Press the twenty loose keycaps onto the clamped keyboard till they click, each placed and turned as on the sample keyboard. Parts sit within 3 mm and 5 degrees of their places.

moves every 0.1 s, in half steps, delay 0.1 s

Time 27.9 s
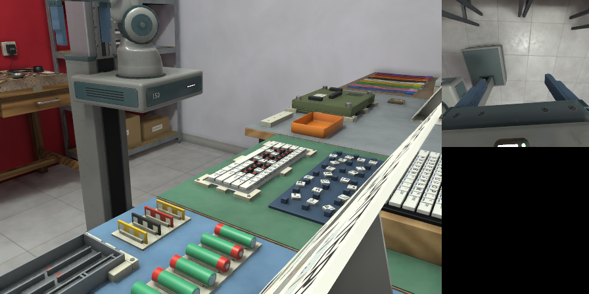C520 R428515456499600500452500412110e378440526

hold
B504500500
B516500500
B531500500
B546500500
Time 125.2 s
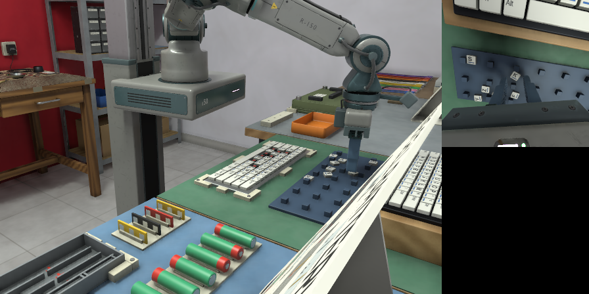C520 R570575430500600500465500406030e491483449

R500506500
R499512499
R501514499
R501514499
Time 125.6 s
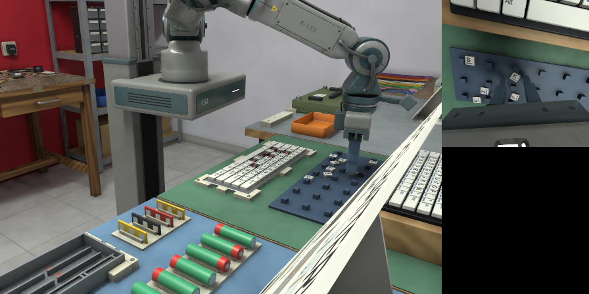C520 R570577430500600500465500406030e492484449

R500508500
R499502499500500500497
R500500500500500500496
R500500500
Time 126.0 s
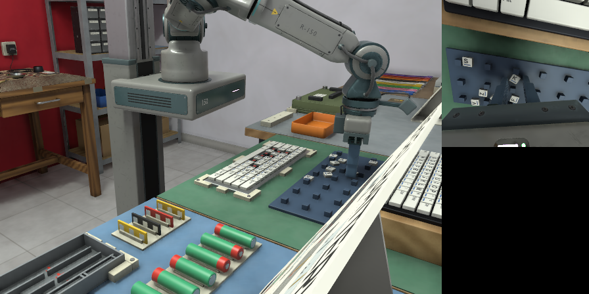C520 R570578429500600500465500406026e492485448

R500500500500500500497
hold
R500500500500500500497
hold
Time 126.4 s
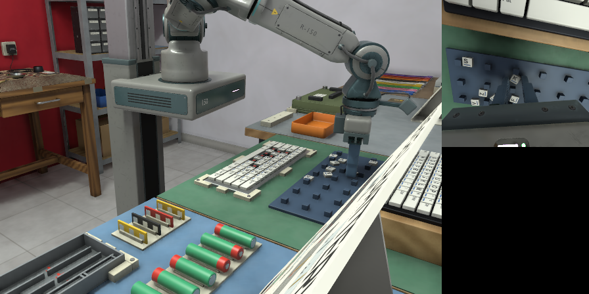C520 R570578429500600500465500406022e492485449

hold
R500498500
R500484500
R496470501500498500500
R474466505500494500500
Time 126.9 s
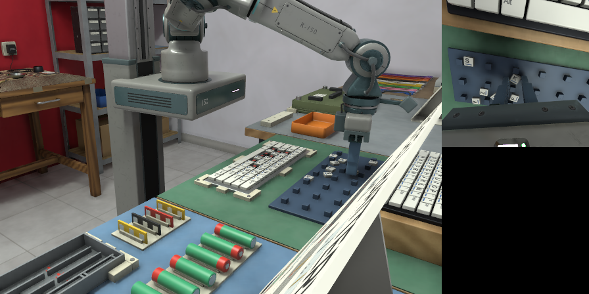C520 R570575429500600500465500406022e491483449

R447474508500488500500
R415484510500482500500
R390490513500476500500
R376496516500472500500
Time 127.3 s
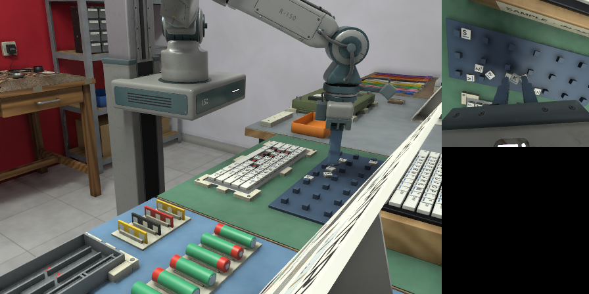C520 R551571432500600500480500402022e476476449

R373498516500472500500
R375502517500472500500
R380506517500474500500
R402514514500478500500
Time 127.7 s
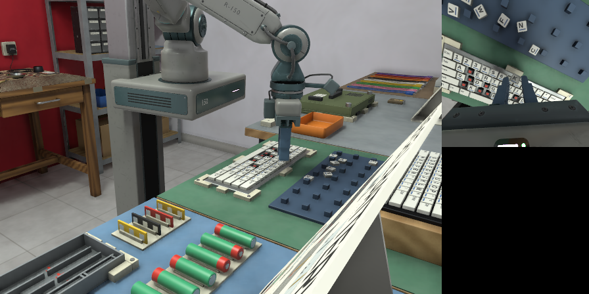C520 R528571435500600499497499400022e453471454

R427520509501484501500
R462516505501490501500
hold
hold
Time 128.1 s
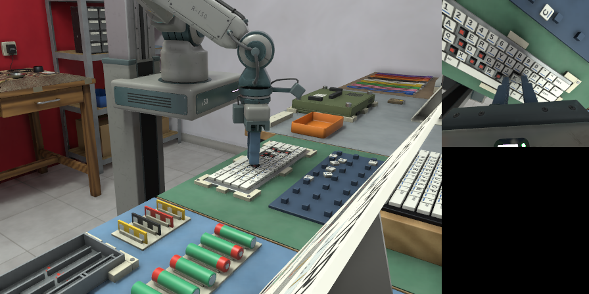C520 R518574437500600500505500400022e445471456

hold
R501504499500508500490
R501508499500512500490
R501510499500508500490
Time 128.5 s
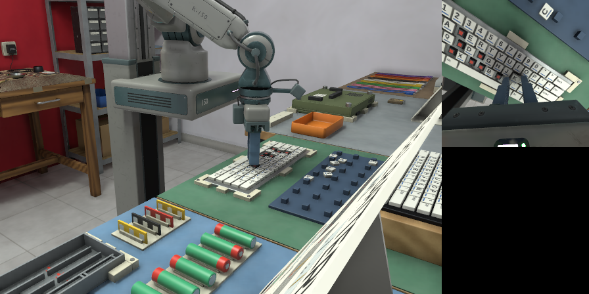C520 R519575436500600500501500400022e446471456

R500510500
R500508500
R501502501500500500510
R500500500500500500505
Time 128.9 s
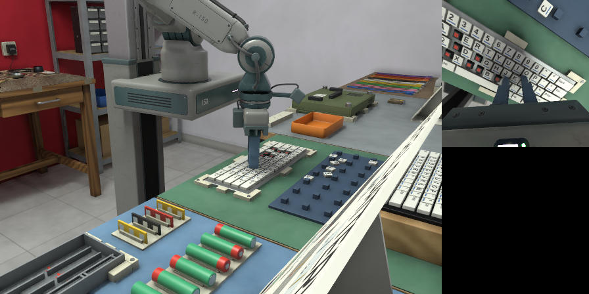C520 R519576436500600500500500400032e446472455

R500500500
R500494500
R501490499
R504492499
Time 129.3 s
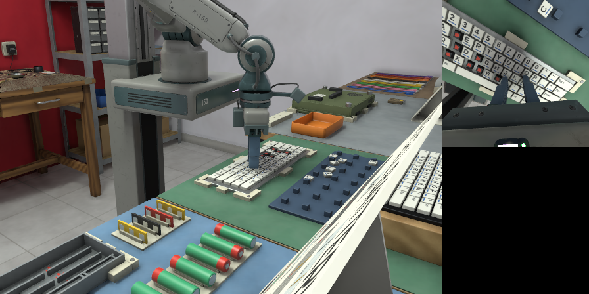C520 R519575436500600500500500400027e446471456

R506496500500500500473
R506500500
hold
hold
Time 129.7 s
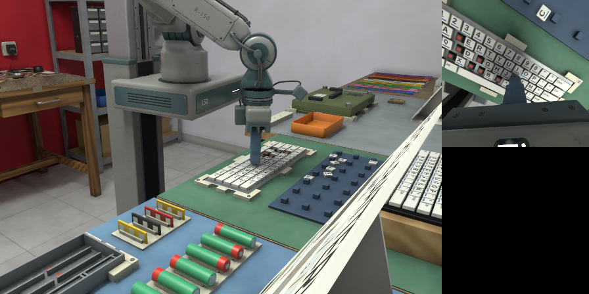C520 R520575436500600500500500400000e447471456

hold
R500506503
R500514503
R500518500
R501516499
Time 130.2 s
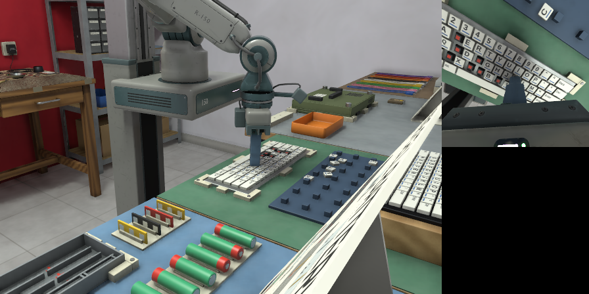C520 R519577437500600500500500400000e447472455

hold
hold
R500496497
R503480497500498500524
R517468489499484499500
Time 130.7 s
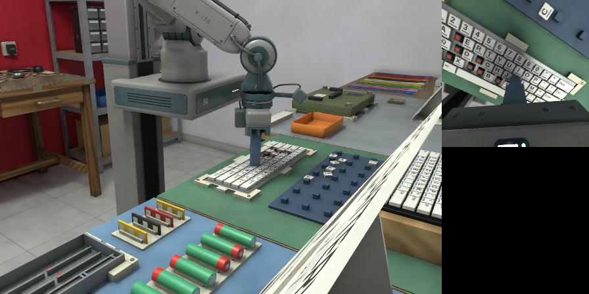C520 R520576436500600500500500400000e447471456

R536470483499466499500
R559484470500442500500
R575494461500426500500
R585502457500418500500
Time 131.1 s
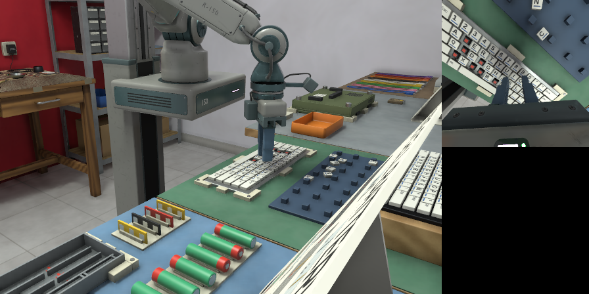C520 R529571432500600500530500405024e454475452

R583508457500418500500e579530477
R568518465497432500500e572522483
R551522475497450500500e549524488
R525516488499472499500e523520493
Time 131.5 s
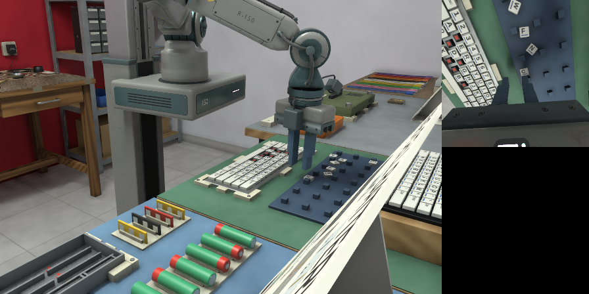C520 R544573424500600500574500432024e468481448

hold
hold
hold
R500508497
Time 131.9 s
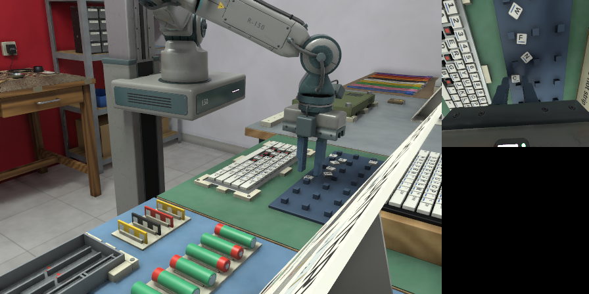C520 R546575423500600500579500439024e469482448

R499514499e508496500
R499516499e513490502
R500512500e513490502
Re510492502
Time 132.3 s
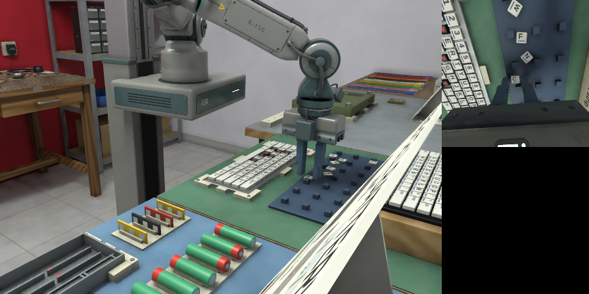C520 R546577422500600500579500439024e471481448

R500502500500500500497
hold
R500500500500500500496
R500500500500500500497
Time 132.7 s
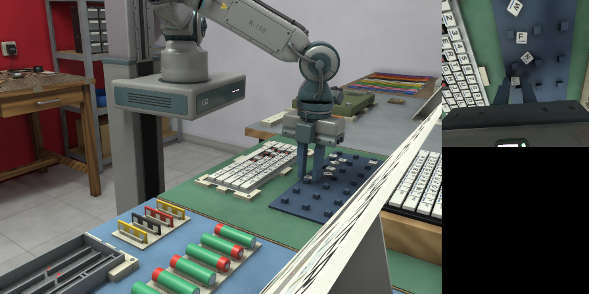C520 R546578423500600500579500438020e471480448

hold
R500500500500500500497
hold
R500500500500500500497
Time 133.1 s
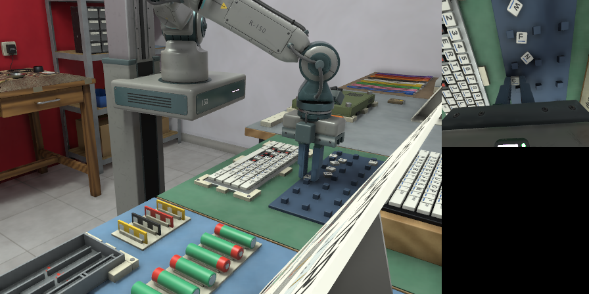C520 R546578422500600500579500439016e471481448

R500496500
R500484500
R499470501500504500508
R494468514500518500500
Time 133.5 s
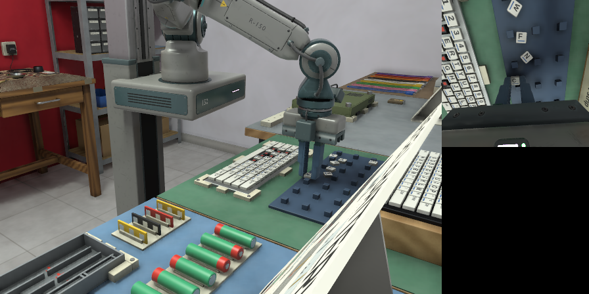C520 R546575423500600500578500438016e471479449

R486476529500536500500
R477484546501556501500
R469490558501574501500
R465494565501582501500
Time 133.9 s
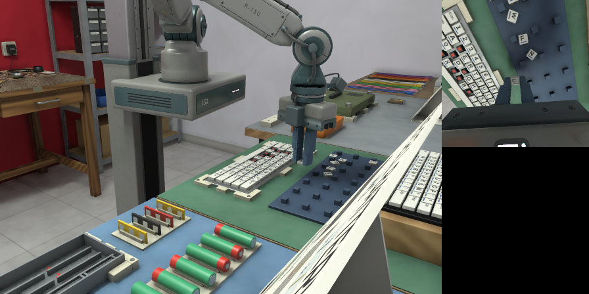C520 R541571433500600500543500410016e468470452

R466498566501584499500
R465500565501586499500
R465502565503586500500
R466504566501584501500
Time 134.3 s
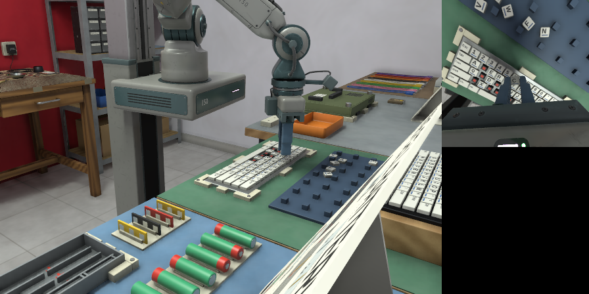C520 R534571445500600500491500400016e466459458

R469506564501582501500
R472512553501568501500
R478518539503550500500
R488514519501526499500
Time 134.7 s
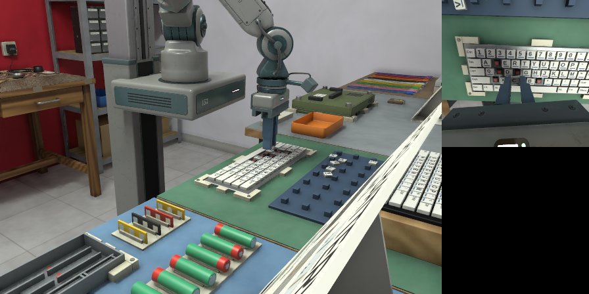C520 R528574456500600500446500416016e469451463

R497504506500510500500
hold
R500500500
R500502500500498500490
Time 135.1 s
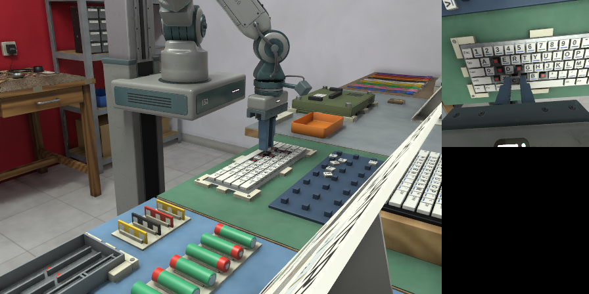C520 R528574456500600500442500419016e469451463

R500504503
R500508503
R500512503
R500512500
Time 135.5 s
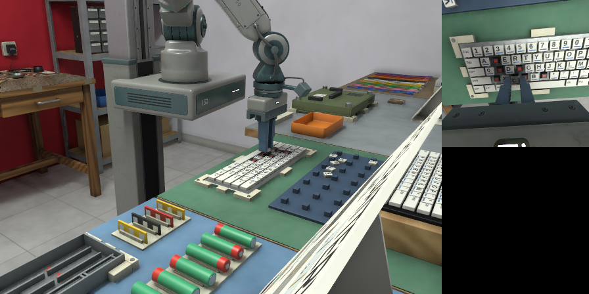C520 R528576457500600500442500418015e470452462

hold
R500502500500500500510
R500500500500500500505
hold
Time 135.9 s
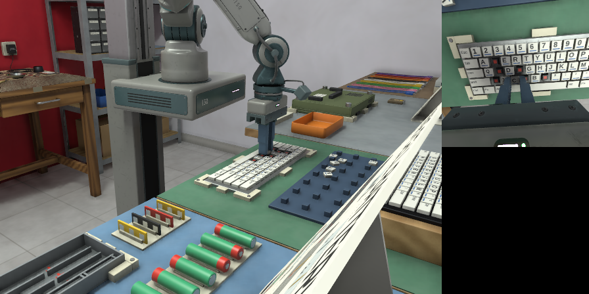C520 R528576457500600500442500418020e470452462

hold
hold
R500494500
R500490500
R501492499
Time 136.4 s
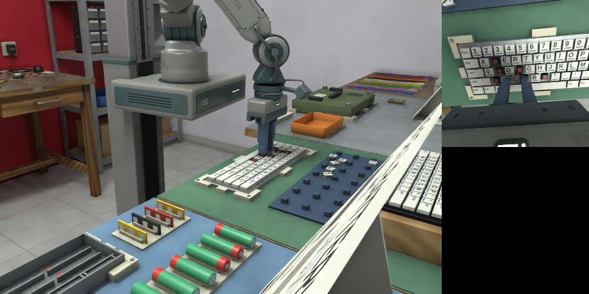C520 R528575457500600500442500418020e469452462

R501498499500500500479
hold
hold
hold
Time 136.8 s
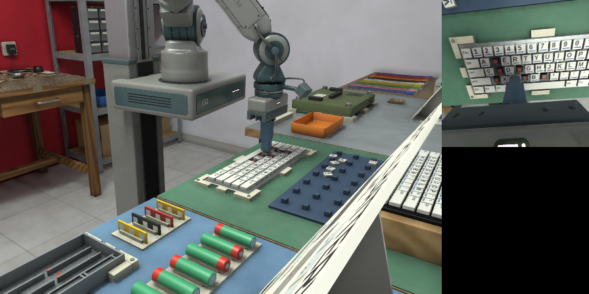C520 R528575457500600500442500418000e469452462

hold
R500508500
R500514500
R500516500
R500516500e499516490
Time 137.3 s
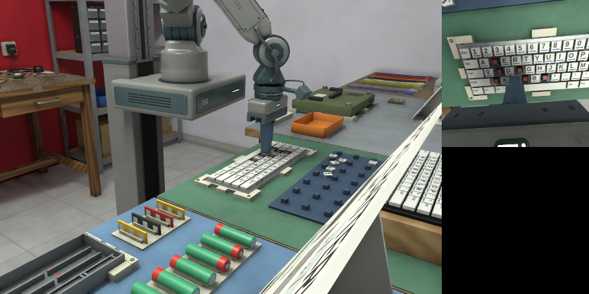C520 R528577457500600500443500418000e470453461

hold
R500516500
hold
hold
R500498500
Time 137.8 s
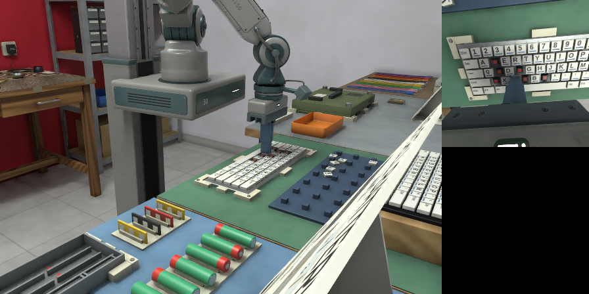C520 R528577457500600500442500418000e469453461

R504480499501498499524
R524470494499484499500
R547472489499464499500
R579484482500440500500
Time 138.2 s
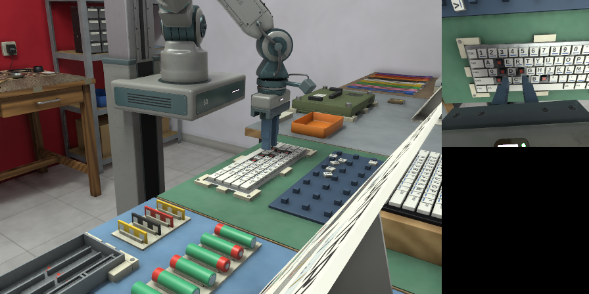C520 R533572456500600500453500412024e469453461

R602492478500424500500
R613496475500416500500
R613500475500414500500
R613502475499412499500
